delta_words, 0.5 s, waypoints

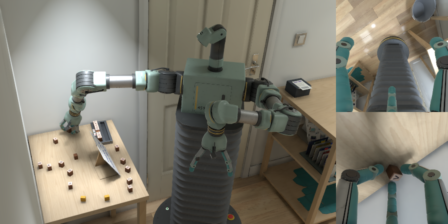R -496 1336 1783, -30 91 27, -69 -41 60, 37, tips 0 -26 147, 23 13 146, -23 13 147. L 203 1003 1144, 0 100 0, -93 0 -37, 142, tips 0 82 147, 71 -41 147, -71 -41 147. Base. Camera 1361, 2 56 83, 100 -4 0

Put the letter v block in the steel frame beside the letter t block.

R down 1 near 1 close 12t500500500i492495500m508495500 L right 0 B500500500
